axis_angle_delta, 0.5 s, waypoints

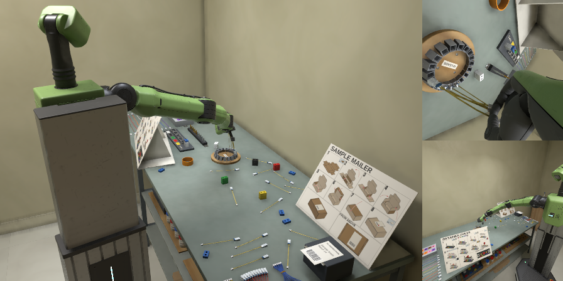R 341 -824 165, 32 -89 -33, 81 44 -39, 0, tips 17 38 106, 19 51 108, 6 43 70, -10 40 63. Base. Camera -1143 223 913, 78 -48 -41, -53 -85 -1

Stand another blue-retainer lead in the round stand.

position: 0.9 0.7 -0.9; rotation: -1.00 -0.04 0.05 2.3; gripper: 0.0; thumb: 0.0 0.1 0.0; index: 0.0 -0.1 -0.1; middle: 0.0 0.0 0.0; ring: 0.0 0.0 0.0
base: 0.0 0.0 0.0
